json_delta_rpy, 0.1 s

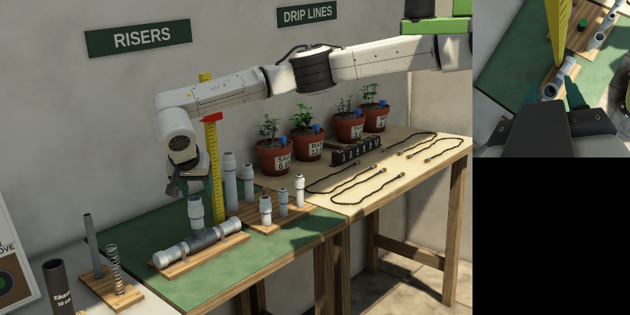R 956 143 171, 23 -51 -83, -91 -40 0, 51. Base. Camera 276 982 619, 52 -79 -33, -85 -53 -8

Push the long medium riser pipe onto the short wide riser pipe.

{"arm": {"position": {"x": -14.4, "y": -11.1, "z": 11.9}, "rotation": {"roll": 0.1, "pitch": -0.1, "yaw": 1.5}}}
